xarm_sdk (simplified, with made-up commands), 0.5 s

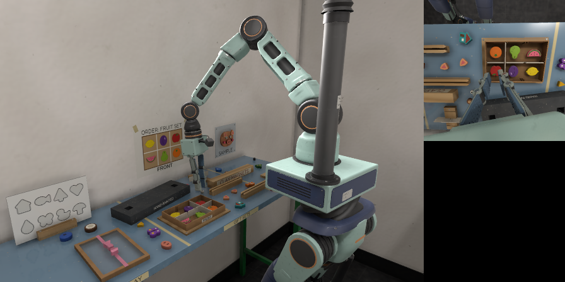R 362 233 894, -12 -5 -99, -40 92 0, 22. Base. Camera -496 820 1333, 77 -58 -25, -60 -80 -1
arm.set_servo_cartesian([361.9, 233.5, 894.4, 179.9, -7.5, -156.2])
arm.set_gripper_position(136)
base.move(0.0, 0.0, 0.0)

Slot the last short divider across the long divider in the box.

arm.set_servo_cartesian([468.9, 160.3, 909.3, 180.0, -29.8, -117.2])
